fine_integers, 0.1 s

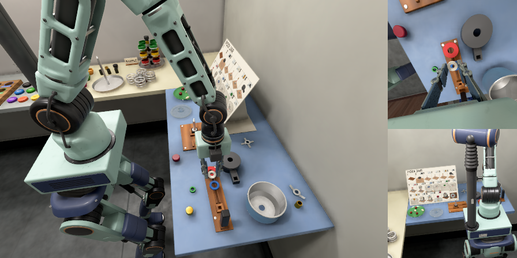R 402 -73 876, 1 -1 -100, 100 0 1, 29. Base. Camera 320 -415 1435, 6 71 -70, 99 -14 -5
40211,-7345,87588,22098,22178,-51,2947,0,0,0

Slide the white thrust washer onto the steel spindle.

39764,-2261,88988,22147,22227,33,2598,-12,0,-2
